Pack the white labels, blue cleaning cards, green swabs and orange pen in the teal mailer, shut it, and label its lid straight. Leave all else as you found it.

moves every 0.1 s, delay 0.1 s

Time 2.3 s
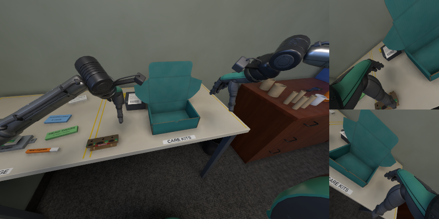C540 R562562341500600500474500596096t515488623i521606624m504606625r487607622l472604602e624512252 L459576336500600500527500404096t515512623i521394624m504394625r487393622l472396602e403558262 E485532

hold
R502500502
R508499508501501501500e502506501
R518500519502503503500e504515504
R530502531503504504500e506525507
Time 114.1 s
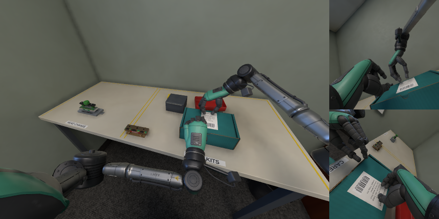C538 R552590352500600500404500529023t515528624i521566625m504566625r488568622l472570609e589555267 L531584331531543585496590456005t515468625i515439625m507457574r490460566l479461560e430588290 E519530

R496509485 L467492511502507503500e453475500
L483497506
R500503500
hold
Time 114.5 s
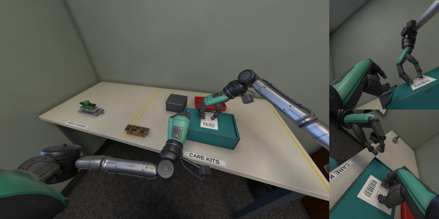C538 R551593349500600500404500529026t515526624i521567625m504567625r488568622l472570609e592558265 L522582335535543583491590458005t515468625i515439625m507457574r490460566l479461560e418582291 E519530

hold
R500503498 L492498501501502501500
R500507498 L482497505502504502500
R500507499 L470494510502506503500
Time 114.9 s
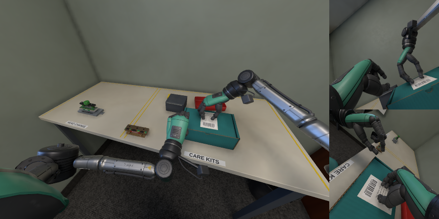C538 R551593349500600500404500529025t515527624i521567625m504567625r488568622l472570609e592558265 L520582335536542583490590459005t515468625i515439625m507457574r490460566l479461560e416581291 E519530

R499505499 L463493513502507503500
R499497497 L463493513501508504500
R498488493 L469495511501507503500
R495488483 L482496507501504502500
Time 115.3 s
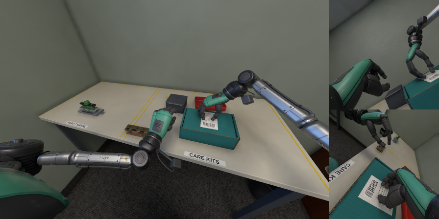C538 R551592348500600500404501529026t515526624i521567625m504567625r488568622l472570609e592558264 L507579339542542580481591462005t515468625i515439625m507457574r490460566l479461560e400568286 E519530

R493496475
R495510478
R497517489
R499515497
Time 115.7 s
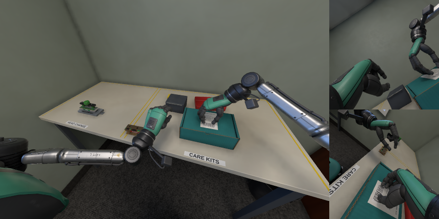C538 R548592340500600500404500529026t515526624i521567625m504567625r488568622l472570609e598561260 L504578341544542580479591463005t515468625i515439625m507457574r490460566l479461560e395563284 E519530

hold
hold
Rt500501500
hold
Rm500501501
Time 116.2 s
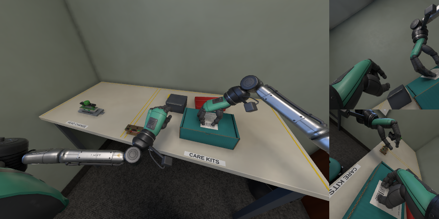C538 R548593340500600500404500529026t515526624i521567625m504567625r488568622l472570609e598562259 L504579341544542580480591463005t515468625i515439625m507457574r490460566l479461560e395563284 E519530

L500500501
L500500502
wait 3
R501492499t500494500i500507500m500509501r500506500l500506500
R504479498t500487501i500512501m500516501r500512500l500511500
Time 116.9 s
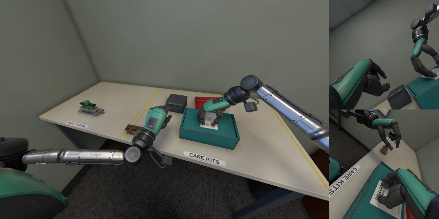C538 R548593340500600500404500529026t515526624i521567625m504567625r488568622l472570609e598562259 L504579341544542580480591463005t515468625i515439625m507457574r490460566l479461560e395563284 E519530

R518470492t500488500i500511500l500511500
R534471482t500493500m500506499e523488484
R546475476m500499500e528489476
R548479475m500498500
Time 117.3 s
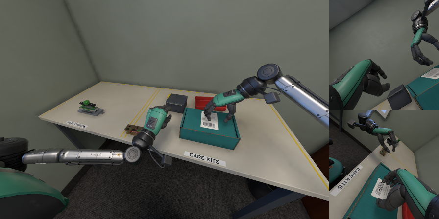C538 R558583335500600500404500529051t515514624i521579625m504581625r488579622l472581609e603559256 L504578341544542580480591463005t515468625i515439625m507457574r490460566l479461560e395563283 E519530

R541483479
R530488485
R516493492
hold
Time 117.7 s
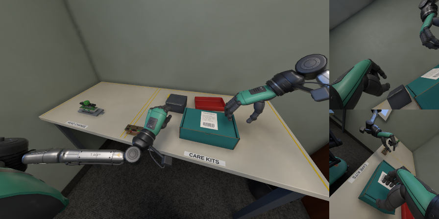C538 R572577327500600500404500529050t515514624i521579625m504580626r488580622l472581609e611556247 L504579341543542580479591463005t515468625i515439625m507457574r490460566l479461560e395563284 E519530

hold
hold
R500500500
hold
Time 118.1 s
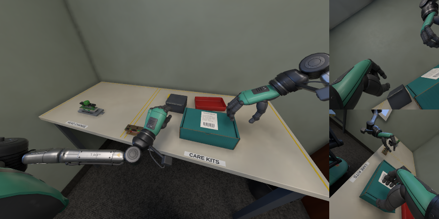C538 R573576327500600500404500529050t515514624i521579625m504580626r488580622l472581609e612556246 L504579341543542580479591463005t515468625i515439625m507457574r490460566l479461560e395563284 E519530

hold
hold
hold
hold
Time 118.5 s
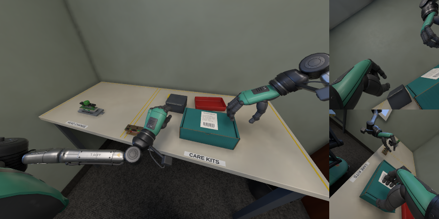C538 R573576327500600500404500529050t515514624i521579625m504580626r488580622l472581609e612556246 L504579341543542580479591463005t515468625i515439625m507457574r490460566l479461560e395563284 E519530

done
